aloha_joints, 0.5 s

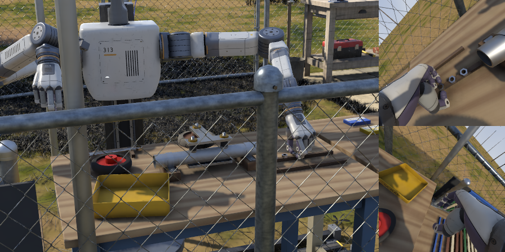R joints 81 44 -57 102 -121 95 -132, 604 -208 222, 0 0 -100, 100 -1 0, 48, tips 15 15 124, 24 78 125, 6 79 125, -10 40 66, -21 39 60. L joints 104 79 -122 91 74 -37 30, 560 513 6, 0 0 -100, -99 -13 0, 13, tips 18 -27 106, 17 -66 107, 6 -44 73, -10 -41 64, -22 -40 58. Torso joints 595. Base. Camera 2090 -86 651, -94 16 -31, 17 98 -2
[1.807, 1.371, -2.133, 1.590, 1.290, -0.647, 0.528, 0.13, 0.018, -0.027, 0.106, 0.017, -0.066, 0.107, 0.006, -0.044, 0.073, -0.010, -0.041, 0.064, -0.022, -0.040, 0.058, 1.421, 0.762, -0.993, 1.781, -2.113, 1.653, -2.304, 0.50, 0.015, 0.015, 0.124, 0.024, 0.078, 0.125, 0.006, 0.079, 0.125, -0.010, 0.040, 0.066, -0.021, 0.039, 0.060, 0.595, 0.000, 0.000, 0.000]

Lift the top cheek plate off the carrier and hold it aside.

[1.923, 1.436, -2.014, 1.665, 1.348, -0.871, 0.445, 0.13, 0.018, -0.027, 0.106, 0.017, -0.066, 0.107, 0.006, -0.044, 0.074, -0.010, -0.041, 0.065, -0.021, -0.039, 0.060, 1.421, 0.760, -0.993, 1.779, -2.114, 1.653, -2.304, 0.51, 0.015, 0.015, 0.124, 0.024, 0.078, 0.125, 0.006, 0.079, 0.125, -0.010, 0.040, 0.067, -0.021, 0.039, 0.060, 0.595, 0.000, 0.000, 0.000]
